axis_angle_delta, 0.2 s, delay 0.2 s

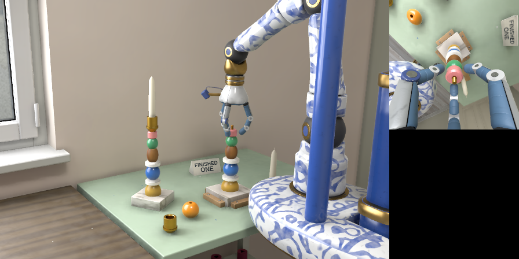R 382 50 234, 2 1 -100, 42 -91 0, 43, tips 0 -29 146, 26 15 146, -26 15 146. Base. Camera -719 966 613, 79 -55 -26, -57 -82 1

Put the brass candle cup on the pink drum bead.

position: 0.0 0.0 1.1; gripper: 5.0; thumb: 0.0 -0.5 0.0; index: 0.4 0.2 0.0; middle: -0.3 0.2 0.1
base: 0.0 0.0 0.0
